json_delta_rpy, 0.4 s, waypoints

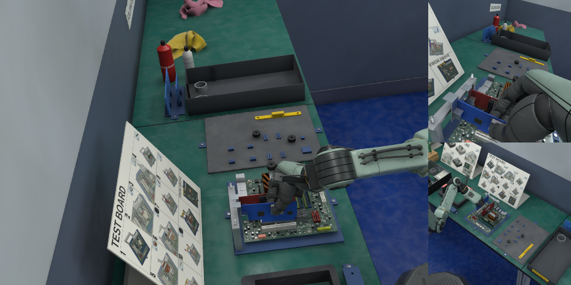R 599 175 95, 38 8 -92, 21 -98 1, 3, tips 20 45 148, 30 67 150, 7 66 149, -14 51 67. Base. Camera 490 1070 991, 20 -77 -61, -98 -16 -12

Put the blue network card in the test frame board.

{"arm": {"position": {"x": 0.2, "y": 0.9, "z": -7.8}, "rotation": {"roll": -1.9, "pitch": -0.3, "yaw": 0.9}, "grip": 0.00, "thumb": {"thumb_x": 2.1, "thumb_y": 23.0, "thumb_z": -9.0}, "index": {"index_x": -2.1, "index_y": -11.4, "index_z": -4.7}, "middle": {"middle_x": -0.3, "middle_y": -11.7, "middle_z": -5.2}, "ring": {"ring_x": 0.0, "ring_y": 0.0, "ring_z": -0.1}}}
